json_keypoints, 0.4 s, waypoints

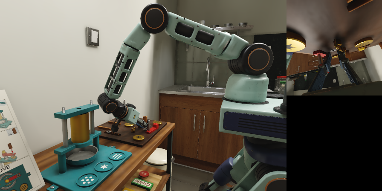R 460 -36 37, -17 -81 -56, 98 -21 0, 25. Base. Camera 78 727 339, 45 -88 -17, -89 -46 1
{"arm": {"points": [480.4, 61.8, 103.6, 437.7, -30.9, 36.7, 481.4, -40.2, 36.5]}, "base": [0.0, 0.0, 0.000]}

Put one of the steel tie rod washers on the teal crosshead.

{"arm": {"points": [480.3, 61.8, 96.6, 437.8, -30.9, 29.5, 481.5, -40.1, 29.4]}, "base": [0.0, 0.1, 0.000]}
